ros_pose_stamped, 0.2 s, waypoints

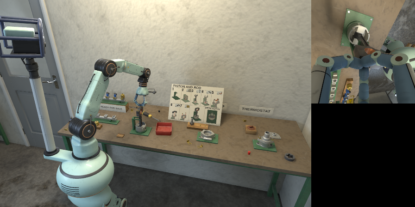R 421 -205 205, -30 4 -95, -93 22 30, 2, tips 0 -8 130, 10 -1 130, -8 6 132. Base. Camera -882 -703 996, 84 25 -49, 27 -96 -3
pose: {position: {x: 0.4213, y: -0.2047, z: 0.2050}, orientation: {x: 0.614, y: -0.774, z: -0.110, w: 0.108}}
gripper: {position: 0.0025}
thumb: {thumb_x: 0.0000, thumb_y: -0.0079, thumb_z: 0.1301}
index: {index_x: 0.0095, index_y: -0.0013, index_z: 0.1297}
middle: {middle_x: -0.0080, middle_y: 0.0064, middle_z: 0.1317}
base: {forward: 0.0000, left: 0.0000, turn_left: 0.000}

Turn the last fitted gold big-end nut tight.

pose: {position: {x: 0.4204, y: -0.2053, z: 0.2050}, orientation: {x: 0.616, y: -0.772, z: -0.111, w: 0.109}}
gripper: {position: 0.0000}
thumb: {thumb_x: 0.0000, thumb_y: -0.0074, thumb_z: 0.1295}
index: {index_x: 0.0080, index_y: -0.0008, index_z: 0.1292}
middle: {middle_x: -0.0066, middle_y: 0.0048, middle_z: 0.1301}
base: {forward: 0.0001, left: 0.0000, turn_left: 0.000}
